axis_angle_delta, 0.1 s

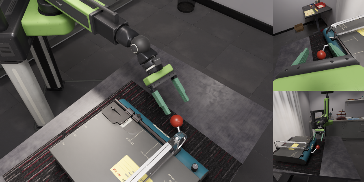R 599 -623 158, 49 -67 -56, -81 -59 0, 83. Camera 439 -1163 909, 2 63 -77, 100 -4 -1

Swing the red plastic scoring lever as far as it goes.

position: 0.0 0.0 0.3; rotation: -0.73 -0.69 0.00 0.9; gripper: 8.6
